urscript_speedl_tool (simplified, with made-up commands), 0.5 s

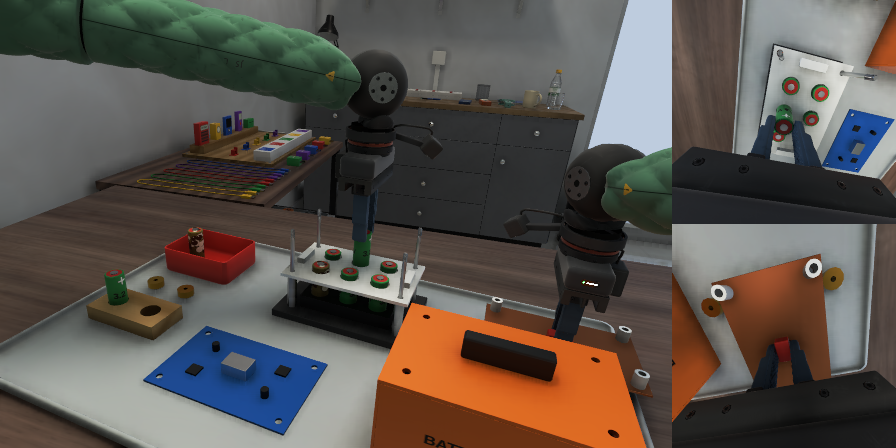R 314 335 470, 0 100 0, 37 0 93, 18. L 54 252 599, 0 100 0, -37 0 -93, 25. Camera 389, 2 38 92, 100 -5 0

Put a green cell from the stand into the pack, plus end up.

right: speedl(in_tool([0.000, 0.000, 0.000, 0.00, 0.00, 0.00]), a=5)
right: rq_move(230)
left: speedl(in_tool([0.000, -0.002, 0.024, 0.00, 0.00, 0.00]), a=5)
left: rq_move(218)
